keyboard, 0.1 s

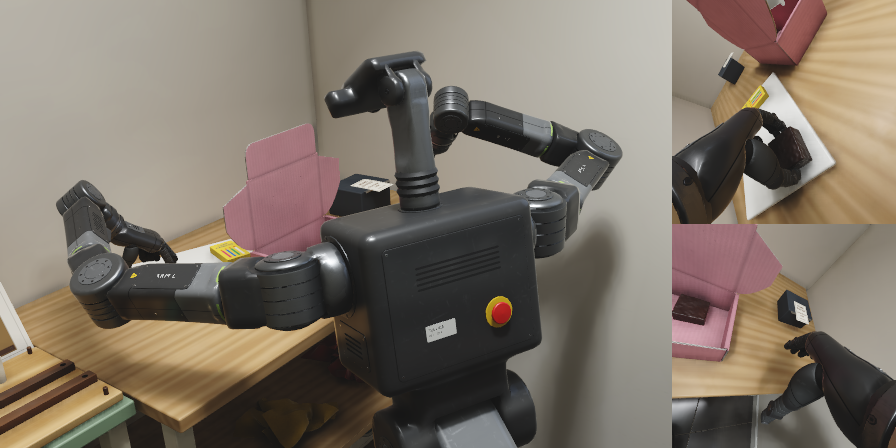R 138 557 1563, 0 100 0, -43 0 90, 96, tips 15 -12 123, 21 106 124, 4 106 125, -13 107 122, -28 104 102. L -438 670 1460, -5 99 12, -91 0 -42, 55, tips 15 -10 124, 24 -80 126, 6 -80 125, -10 -40 62, -22 -39 56. Base. Camera 701, -3 37 93, 100 8 0

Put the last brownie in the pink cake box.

L> r6 x15
